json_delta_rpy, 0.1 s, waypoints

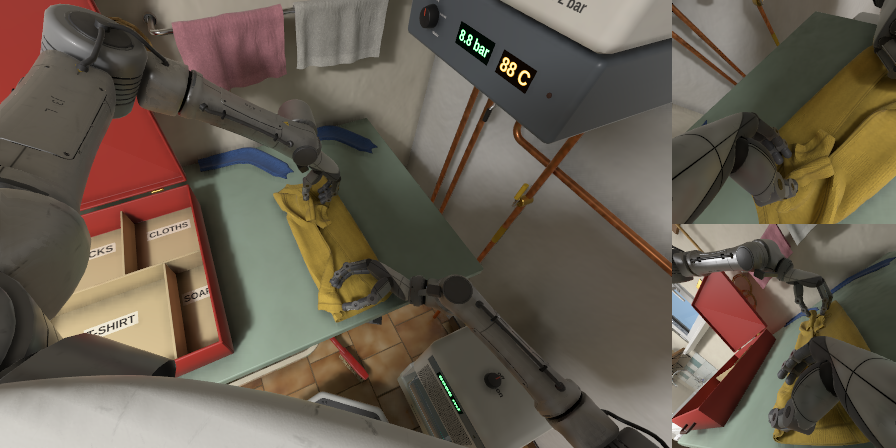R 391 73 45, -58 78 -24, 80 60 -1, 44, tips 14 20 134, 25 80 135, 7 81 136, -11 81 131. L 639 209 46, -20 32 -93, -48 79 38, 30, tips 15 -27 134, 25 -74 135, 7 -74 135, -11 -74 132. Base. Head 14 54. Camera 126 19 688, 56 14 -82, 25 -97 0

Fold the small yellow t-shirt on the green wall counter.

{"right": {"position": {"x": 0.5, "y": -0.5, "z": 0.6}, "rotation": {"roll": 0.5, "pitch": 0.4, "yaw": 0.0}, "grip": 0.43, "thumb": {"thumb_x": 0.2, "thumb_y": -0.2, "thumb_z": -0.2}, "index": {"index_x": 0.0, "index_y": 0.5, "index_z": -0.2}, "middle": {"middle_x": -0.1, "middle_y": 0.2, "middle_z": -0.5}, "ring": {"ring_x": 0.1, "ring_y": -0.5, "ring_z": 0.0}}, "left": {"position": {"x": 11.6, "y": -14.6, "z": 3.1}, "rotation": {"roll": -0.5, "pitch": -0.2, "yaw": 0.5}, "grip": 0.30, "thumb": {"thumb_x": -0.1, "thumb_y": 0.5, "thumb_z": 0.0}, "index": {"index_x": -0.1, "index_y": 0.0, "index_z": 0.3}, "middle": {"middle_x": -0.4, "middle_y": -0.1, "middle_z": 0.1}, "ring": {"ring_x": 0.0, "ring_y": 0.7, "ring_z": 0.0}}, "base": {"forward": -0.3, "left": -0.4, "turn_left": 0.0}, "head": {"pan": -0.3, "tilt": -0.5}}
